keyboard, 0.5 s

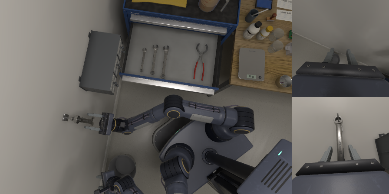R -288 1007 39, -78 -61 12, 15 0 99, 53. L -237 1071 -260, -63 77 -12, -19 -1 98, 40. Camera 1352, -1 99 15, 100 1 0

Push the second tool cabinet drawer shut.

R> d75 f29 w16 k4 e5 l17 x39
